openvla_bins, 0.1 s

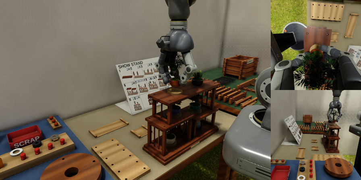R 151 -43 737, 2 94 35, -62 -26 74, 42, tips 0 -33 175, 30 22 176, 0 32 178, -30 17 174. Base. Camera 524, -3 -94 -35

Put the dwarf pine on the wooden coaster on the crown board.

128 132 130 131 127 130 46 128 128 128 128 128 128 128 128 128 128 128 128 128 128 128
